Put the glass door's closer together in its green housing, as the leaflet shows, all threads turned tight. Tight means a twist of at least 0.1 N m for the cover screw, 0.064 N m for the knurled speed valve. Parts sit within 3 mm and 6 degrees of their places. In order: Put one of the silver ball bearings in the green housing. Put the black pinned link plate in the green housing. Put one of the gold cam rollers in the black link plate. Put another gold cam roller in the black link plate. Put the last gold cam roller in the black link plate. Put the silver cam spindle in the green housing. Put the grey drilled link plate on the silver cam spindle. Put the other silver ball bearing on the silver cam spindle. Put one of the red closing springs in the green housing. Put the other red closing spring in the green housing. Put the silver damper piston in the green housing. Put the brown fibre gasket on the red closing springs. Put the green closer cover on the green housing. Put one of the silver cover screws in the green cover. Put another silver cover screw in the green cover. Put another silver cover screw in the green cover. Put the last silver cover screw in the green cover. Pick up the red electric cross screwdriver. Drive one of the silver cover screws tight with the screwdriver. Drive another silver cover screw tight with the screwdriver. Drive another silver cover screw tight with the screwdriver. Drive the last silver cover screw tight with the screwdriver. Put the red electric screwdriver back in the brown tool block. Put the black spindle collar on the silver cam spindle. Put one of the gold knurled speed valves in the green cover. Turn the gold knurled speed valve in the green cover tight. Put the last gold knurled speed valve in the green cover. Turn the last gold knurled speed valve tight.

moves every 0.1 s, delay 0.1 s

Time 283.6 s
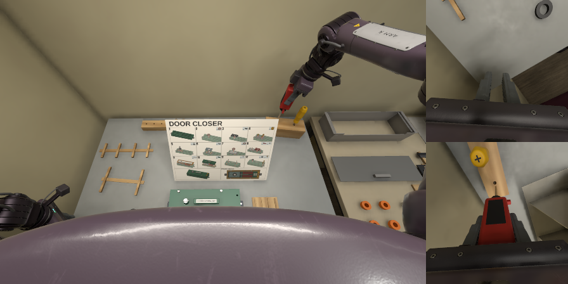C560 R578630378481598507467500406042e596539301 L377661266500600500577500436018e373541211 E500560

hold
R500499498
R500499498
hold
hold
R502500498
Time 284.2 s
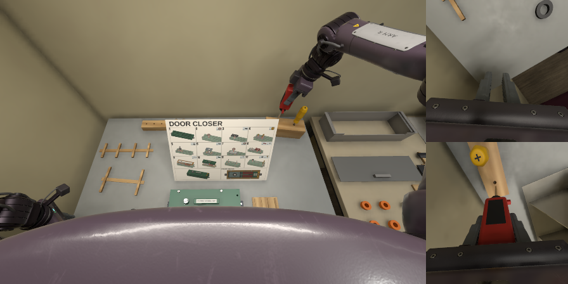C560 R578631378481598506467500406042e596539301 L377661266500600500577500436018e373541211 E500560

R505503498
R506504498
R505504498
R503504498
R501503498
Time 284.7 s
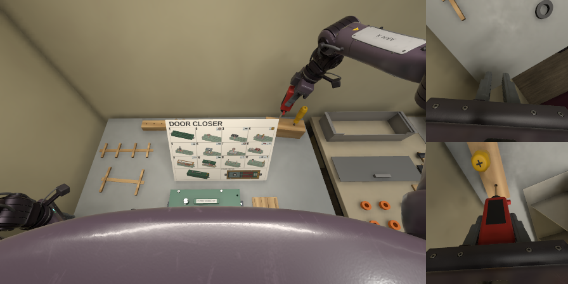C560 R580633378481598506467500406042e596540301 L377661266500600500577500436018e373541211 E500560

R500503498
R500504499
R501511499
R501519498
R500526497
